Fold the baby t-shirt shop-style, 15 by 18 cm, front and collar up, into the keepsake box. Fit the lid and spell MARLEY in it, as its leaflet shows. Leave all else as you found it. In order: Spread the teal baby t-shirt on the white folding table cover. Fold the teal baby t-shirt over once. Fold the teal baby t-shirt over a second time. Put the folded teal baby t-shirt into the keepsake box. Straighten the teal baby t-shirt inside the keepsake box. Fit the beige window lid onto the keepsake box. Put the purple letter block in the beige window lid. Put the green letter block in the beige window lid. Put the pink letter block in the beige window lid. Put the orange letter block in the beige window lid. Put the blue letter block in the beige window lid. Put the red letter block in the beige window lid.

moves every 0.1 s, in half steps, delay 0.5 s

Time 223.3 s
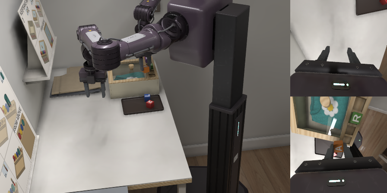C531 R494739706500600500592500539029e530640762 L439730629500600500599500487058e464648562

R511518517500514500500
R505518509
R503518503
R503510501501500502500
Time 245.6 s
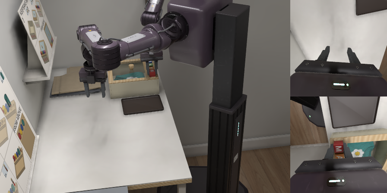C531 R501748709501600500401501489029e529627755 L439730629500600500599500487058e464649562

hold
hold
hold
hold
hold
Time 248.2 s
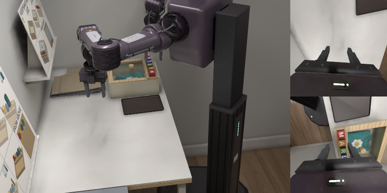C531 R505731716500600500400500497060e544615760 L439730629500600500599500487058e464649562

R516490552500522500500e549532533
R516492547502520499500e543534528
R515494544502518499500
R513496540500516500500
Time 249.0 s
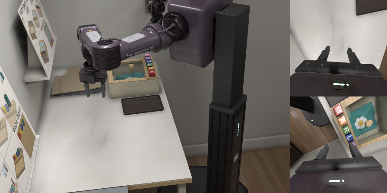C531 R511725737500600500404500528068e566623775 L439730629500600500599500487058e464649562

hold
hold
hold
R502500499
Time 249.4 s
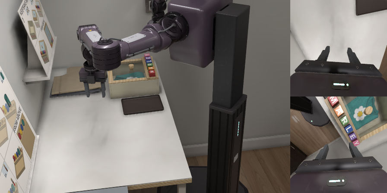C531 R513725744500600500407500537068e573625777 L439730629500600500599500487058e464649562

hold
hold
hold
hold
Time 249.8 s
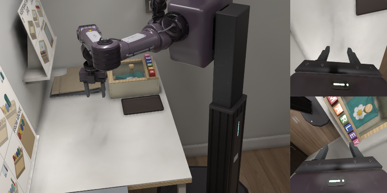C531 R513725745500600500407500538071e573625777 L439730629500600500599500487058e464649562

hold
hold
hold
hold
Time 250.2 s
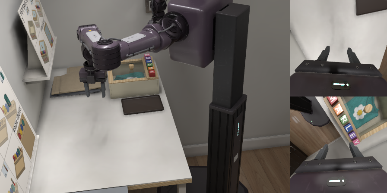C531 R513725745500600500407500538071e573625777 L439730629500600500599500487058e464649562

hold
hold
hold
hold
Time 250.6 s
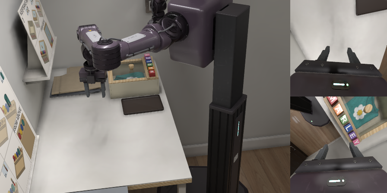C531 R513725745500600500407500538071e573625777 L439730629500600500599500487058e464649562

done
